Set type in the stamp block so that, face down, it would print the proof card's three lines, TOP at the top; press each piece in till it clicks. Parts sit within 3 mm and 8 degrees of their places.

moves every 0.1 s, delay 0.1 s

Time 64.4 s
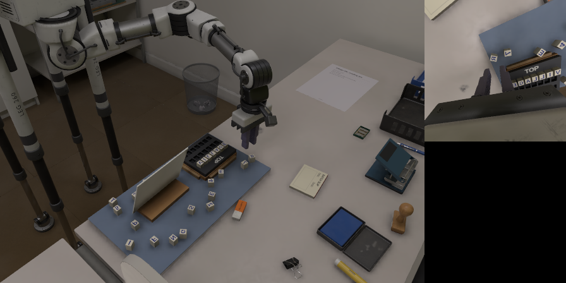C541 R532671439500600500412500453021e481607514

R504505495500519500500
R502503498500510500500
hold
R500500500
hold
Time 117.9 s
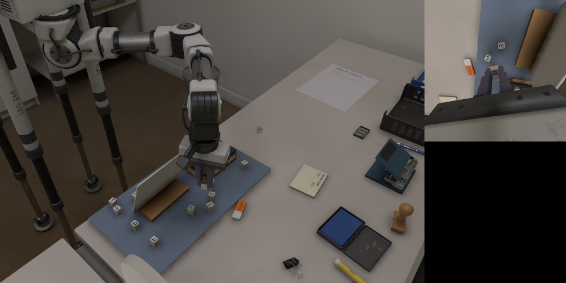C541 R500665404500600499406500533015e484611497

R512503568501514500500e490502560
R510504568500514500500e485505561
R507505565500514501500e482506556
R505507559501513501500e480507550
R503507545501511500500e483504536
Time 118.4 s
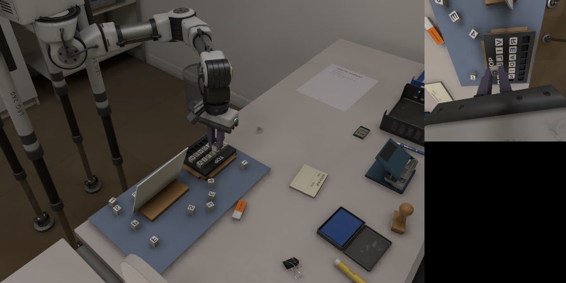C541 R506667444500600499419500559015e476614529

R501507529500509500500
R501505514500506500500
R501502505
R500501501
hold
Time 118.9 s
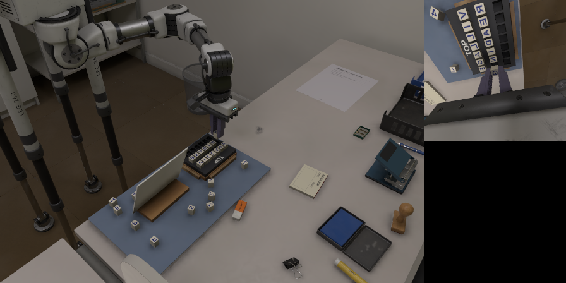C541 R507669452500600499425500566015e473615536

hold
R500505499
R500510499
R500511499
R500509499
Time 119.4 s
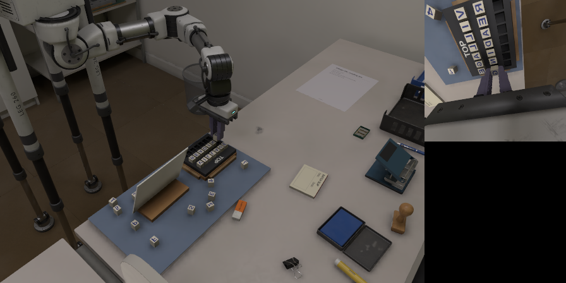C541 R507673452500600499425500566015e473617536

R500507500
R500506500
R500506500
R500506500
hold
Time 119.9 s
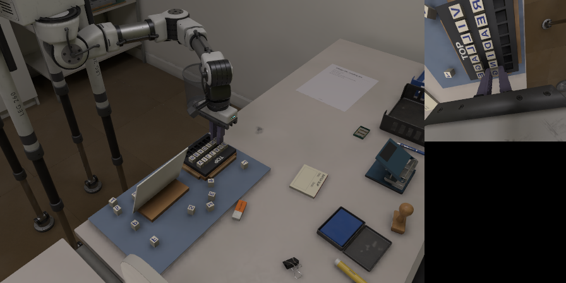C541 R507676452500600499425500566015e473619536

hold
R500505500
R500507500
R500508500
R500509500
hold
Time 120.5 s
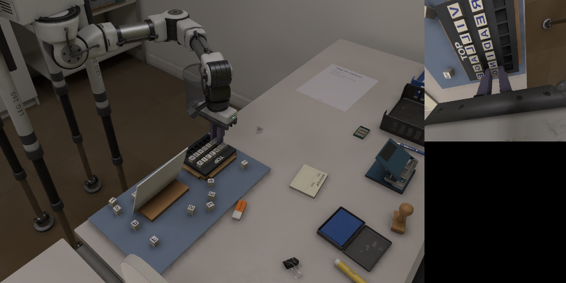C541 R507676452500600499425501566015e473620536

hold
R500506500
R500502500
Re500497500
hold
hold
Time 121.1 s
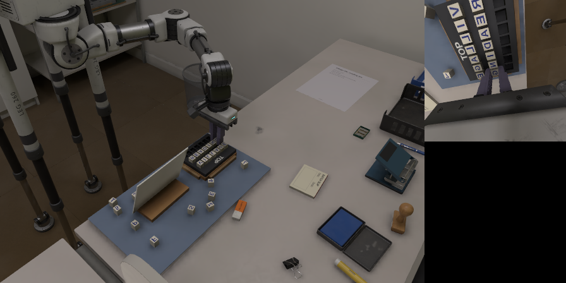C541 R507676452500600499425500566015e473619536

hold
R500501500500500500510
R500501500500500500506
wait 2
R500499500
R500490500
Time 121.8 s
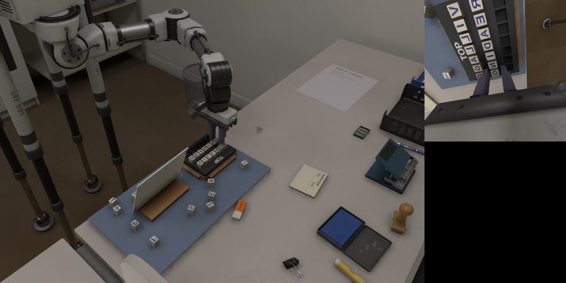C541 R507676452500600499425500566021e473619536

R500481498500499500500
R500477492501498500500
R500477483501496499500
R499481465502494498500e515485469
R498486448503492498500e520483452
